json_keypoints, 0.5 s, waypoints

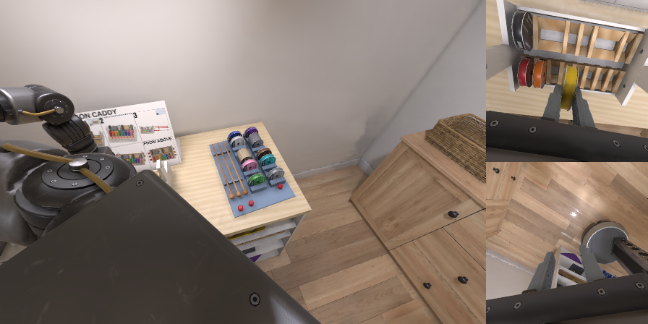R 446 -414 314, 0 0 -100, -98 -18 0, 40. L 90 660 171, -5 -8 -100, 78 -63 1, 18. Base. Head 40 50. Camera 109 49 708, 49 41 -77, 64 -77 0
{"right": {"points": [446.3, -413.9, 433.6, 475.9, -408.8, 313.6, 416.8, -419.9, 313.6]}, "left": {"points": [95.5, 669.4, 290.4, 104.2, 648.6, 171.1, 75.0, 672.2, 170.7]}, "base": [0.0, 0.0, 0.000], "head": [0.697, 0.873]}

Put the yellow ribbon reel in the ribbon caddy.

{"right": {"points": [446.0, -413.7, 433.6, 475.6, -408.6, 313.6, 416.5, -419.7, 313.6]}, "left": {"points": [55.3, 668.3, 288.2, 61.1, 649.7, 168.9, 36.7, 666.6, 168.7]}, "head": [0.695, 0.873]}
